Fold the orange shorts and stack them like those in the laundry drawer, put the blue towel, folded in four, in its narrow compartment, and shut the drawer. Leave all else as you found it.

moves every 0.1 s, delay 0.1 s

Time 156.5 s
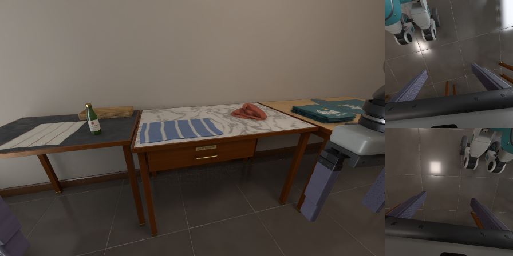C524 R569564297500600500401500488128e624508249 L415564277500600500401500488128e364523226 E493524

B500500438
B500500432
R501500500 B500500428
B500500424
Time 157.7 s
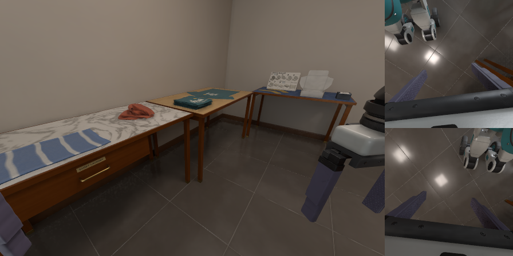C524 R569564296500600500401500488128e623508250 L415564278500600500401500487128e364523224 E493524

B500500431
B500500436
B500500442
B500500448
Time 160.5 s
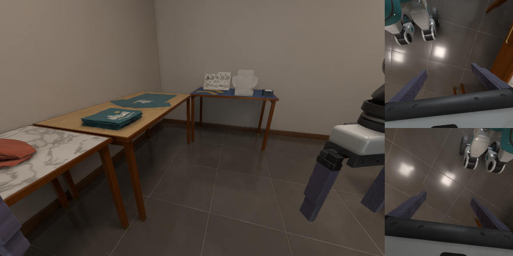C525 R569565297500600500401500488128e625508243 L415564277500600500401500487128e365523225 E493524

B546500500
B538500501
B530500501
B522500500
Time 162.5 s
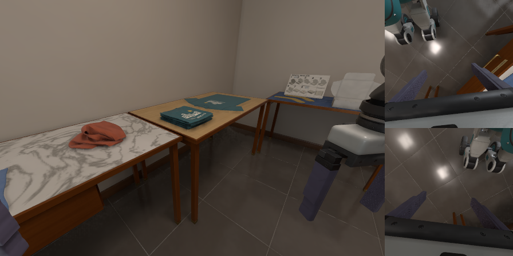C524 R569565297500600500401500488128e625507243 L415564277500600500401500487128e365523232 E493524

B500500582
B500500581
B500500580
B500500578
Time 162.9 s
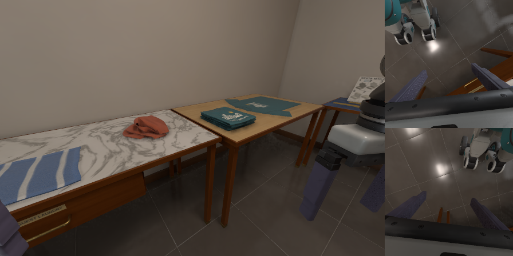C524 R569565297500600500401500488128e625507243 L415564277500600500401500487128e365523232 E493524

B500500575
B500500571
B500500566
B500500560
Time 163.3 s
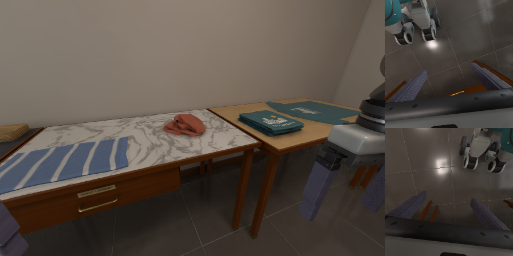C524 R569564297500600500401500488128e625507244 L415564277500600500401500487128e365523231 E493524

B500500553
B500500546
B500500539
B500500531
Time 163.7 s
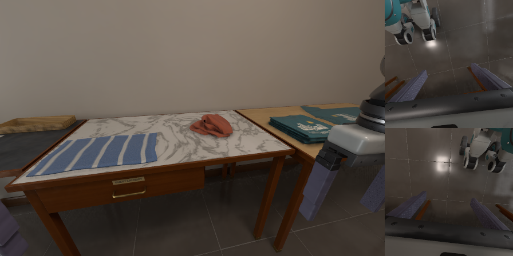C524 R569564297500600500401500488128e624507245 L415564277500600500401500487128e365523230 E493524

R501500499 B500500523
L501500501 B500500514
hold
hold
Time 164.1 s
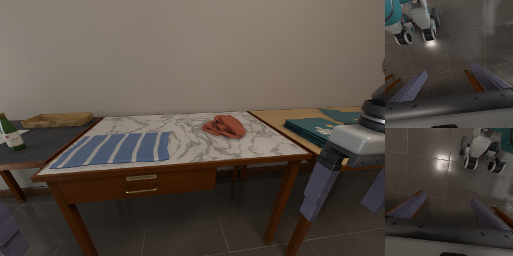C524 R569564297500600500401500488128e624508247 L415564277500600500401500488128e365523228 E493524

hold
hold
E501502
E508517
E519541
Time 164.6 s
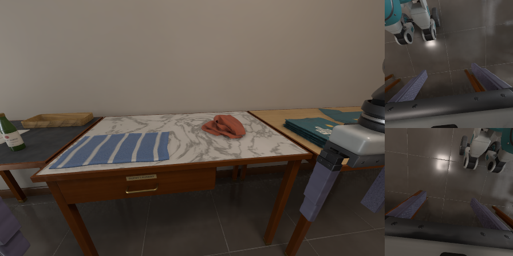C525 R569564297500600500401500488128e624508247 L415564277500600500401500488128e365523228 E493524

E527561
E528561
E519542
hold
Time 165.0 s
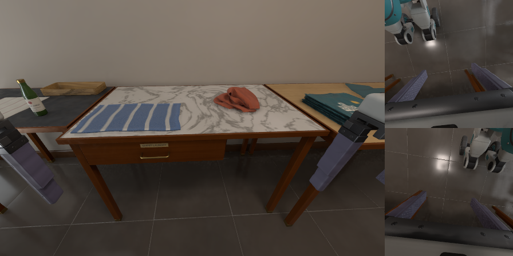C536 R575559291500600500400500497128e626503236 L420559286500600500400500497128e366518242 E498536

hold
hold
hold
hold
hold
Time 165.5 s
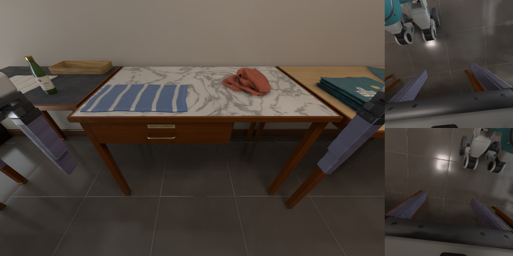C541 R577558289500600500400500500128e626501233 L423558290500600500400500500128e366516247 E500540

L503504505501497499495
L507509511503494497490
L508511515504492496500
L509512516504491496484
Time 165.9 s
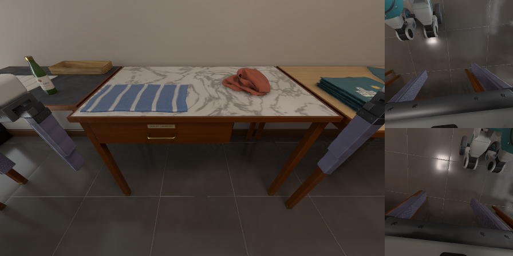C541 R577558289500600500400500500128e626501233 L424560293503600503400503495128e366517248 E500540

L510513517504491496500
L511515519505490495495
L512516520506489495500
L512516522506488494495
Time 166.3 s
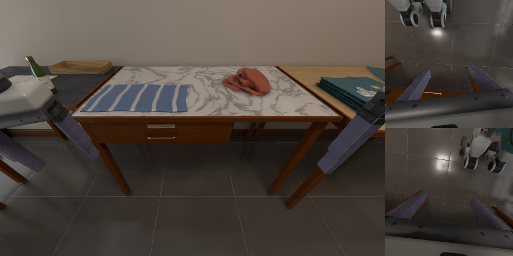C541 R578558289500600500400500500128e626501233 L429566301508599510403510480107e366519249 E500540

L513517523506488494500
L514518524507487494495
L514519525507486494500
L514519527507486493495e501503505
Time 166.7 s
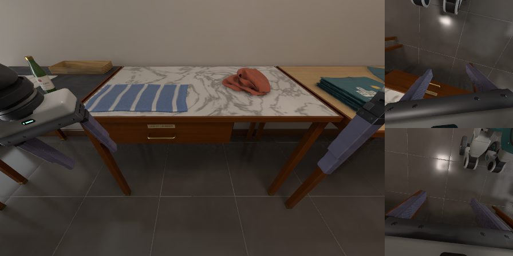C541 R578558289500600500400500500128e626501233 L435574311514597521409521463097e367521251 E500540

L515520528508486493500e503503508
L515520527508485493495e504504510
L515520527507485492500e504505511
L515520529508485492494e507503514
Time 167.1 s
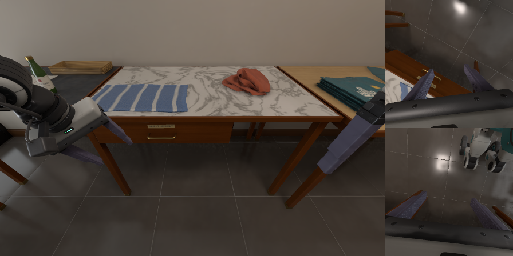C541 R578558289500600500400500500128e626501233 L441583323517592535422534447087e368522255 E500540

L514521529508484493500e507506516
L514521528508485493495e509508518
L514520529508485493500
L514519528508485493495
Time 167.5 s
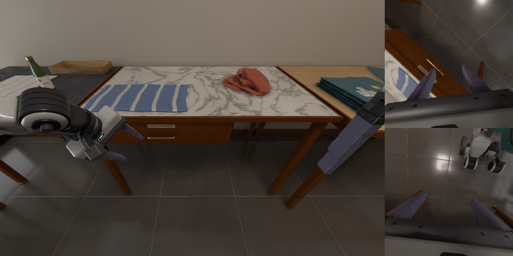C541 R578558289500600500400500500128e626501233 L448592335518586549440549436076e372525262 E500540

L513519528507485493500
L512519527507485493495
L512518526507486493500
L512517525507486494495
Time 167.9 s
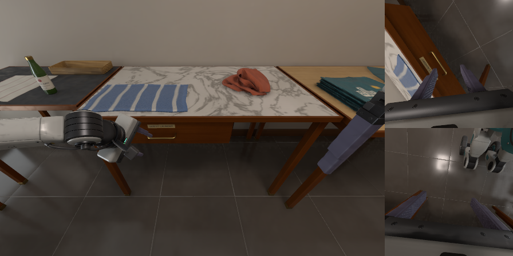C541 R578558289500600500400500500128e626501233 L454601347514578560461560430066e378530272 E500540

L511517523507487494500
L510516522506488494494
L509514521506488495500e518514516
L509513519506489495495
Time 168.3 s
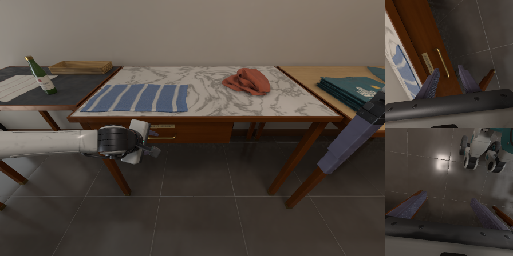C541 R578558289500600500400500500128e626501233 L458608357508572569481569431055e386538280 E500540

L508513517505490496500
L507512516504491496495
L506510515504492496500
L505509512504494497500
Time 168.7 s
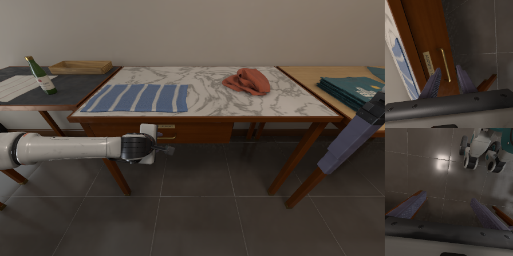C541 R578558289500600500400500500128e626501233 L462613365502566575495575434045e394545286 E500540

L503505507502496498500
hold
hold
hold
L500500500500501500495
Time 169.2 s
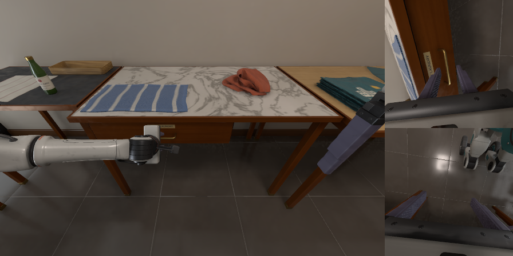C541 R578558289500600500400500500128e626501233 L463615367500564577501577436045e397548288 E500540

L500501502
L499502504
L499502505
L499502506
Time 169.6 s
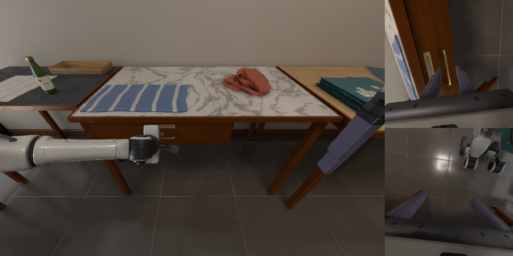C541 R578558289500600500400500500128e626501233 L463616368500564577500577436040e397548288 E500540

L499502506
L499502505500500500496
L499501505
L499501505
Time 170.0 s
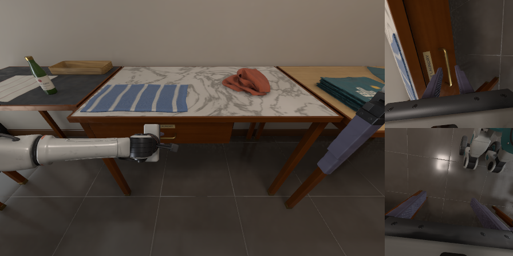C541 R578558289500600500400500500128e626501233 L462616370500564577500577436036e398548288 E500540

L499502505
L499502505
L499502505
L499503505
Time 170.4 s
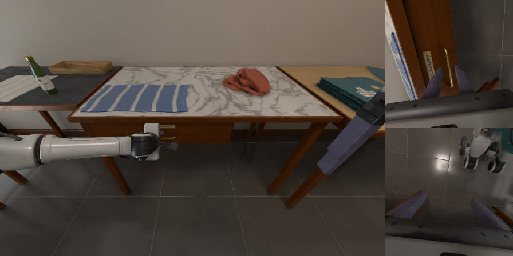C541 R578558289500600500400500500128e626501233 L462617373500564577500577436036e399549289 E500540

L499504505
L500504504
L500503504
L500503504
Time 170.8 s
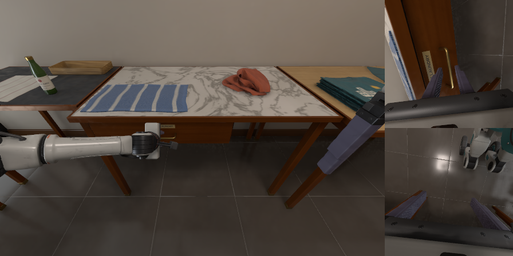C541 R578558289500600500400500500128e626501233 L462619375500564577500577436036e400550289 E500540

L501504504500500500497
L500504504
L499504505500500500497
L500503505
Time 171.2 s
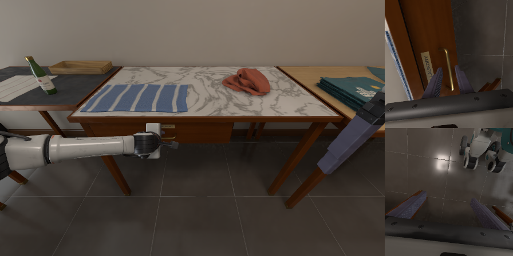C541 R577558289500600500400500500128e626501233 L462620377500564577500577436033e401551290 E500540

L500503504
L500503504
L500504504
hold
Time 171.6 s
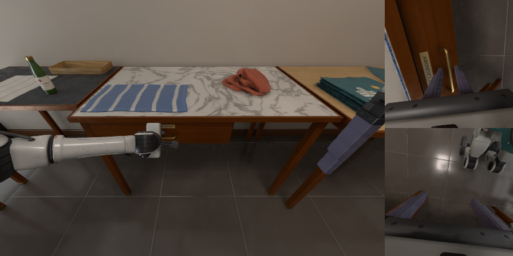C541 R578558289500600500400500500128e626501233 L462622379500564576500576436033e402551290 E500540

hold
hold
L500500500500500500467
hold
hold
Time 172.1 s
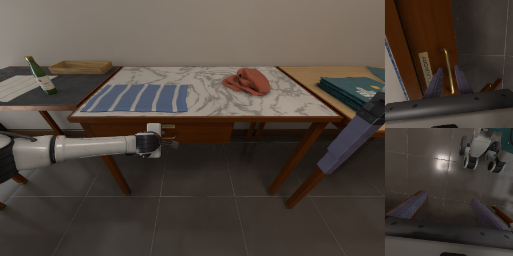C541 R578558289500600500400500500128e626501233 L462622379500564577500577436033e402552290 E500540

hold
hold
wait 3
L500498499
L500498494
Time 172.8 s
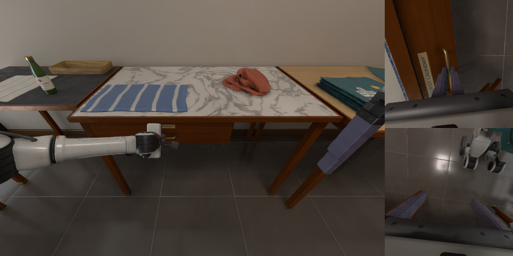C541 R578558289500600500400500500128e626501233 L462623379500565576500576435010e402552290 E500540

L500498488
L501498482
L501498478
L501498475
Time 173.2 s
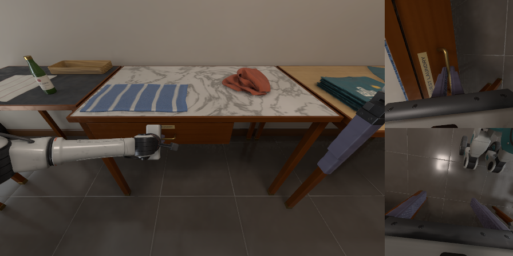C541 R578558289500600500400500500128e626501232 L461622376500564577499577436010e401552289 E500540

L501498474
L501498474
L501498473
L501498472
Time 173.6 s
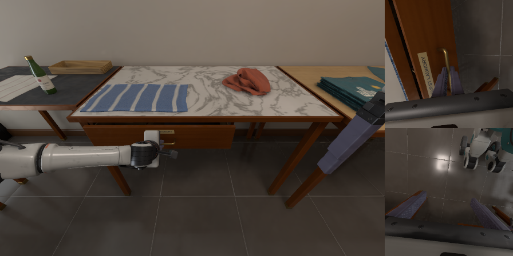C541 R578558289500600500400500500128e626501232 L462623368500564577499577436010e397553287 E500540

L501498471
L501499470
L501498469
L501498469499500500500
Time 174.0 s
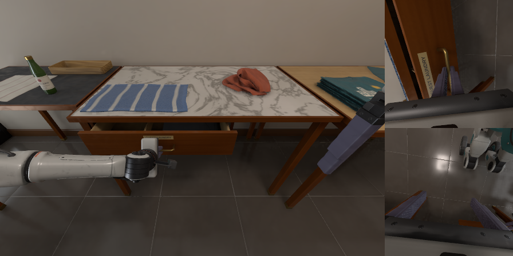C541 R578558289500600500400500500128e626501232 L462623358500564577499577436010e394554284 E500540

L501498470
L501498470
L501499471
L501499471
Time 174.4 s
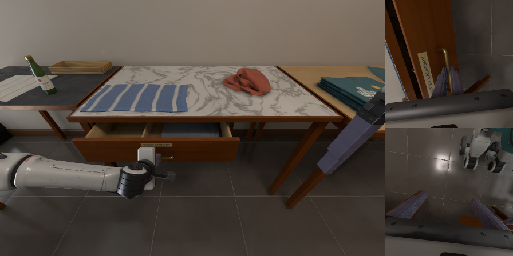C541 R578558289500600500400500500128e626501232 L462623347500564577499577436010e393550285 E500540

L501499472
L501499473
L501499475
L501499477
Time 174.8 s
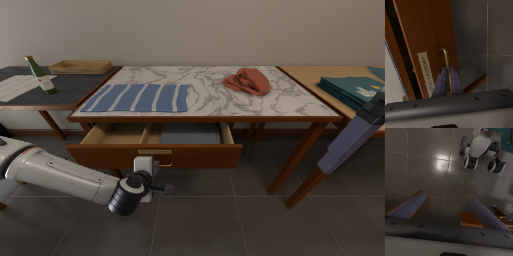C541 R578558289500600500400500500128e626501232 L461623338500563577499577437010e398539289 E500540

L501499478
L501499480499500500500
L501499484
L501499489
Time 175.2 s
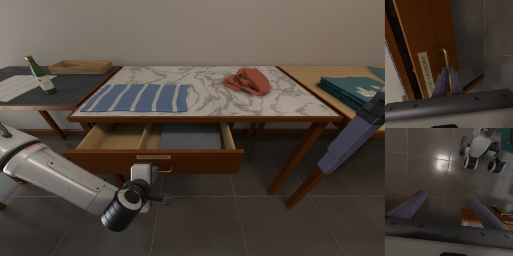C541 R578558289500600500400500500128e626501232 L461623332501563577499577437010e404533292 E500540

hold
hold
Le516485505
L501499490
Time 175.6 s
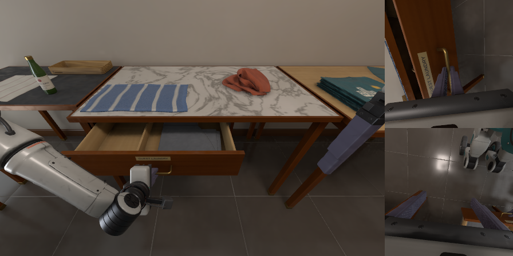C541 R578558289500600500400500500128e626501232 L461623331501563577499577437010e405532293 E500540

L501499488e510492503
L501499487e509494503
L501499487e507496502
L501499487e506496502
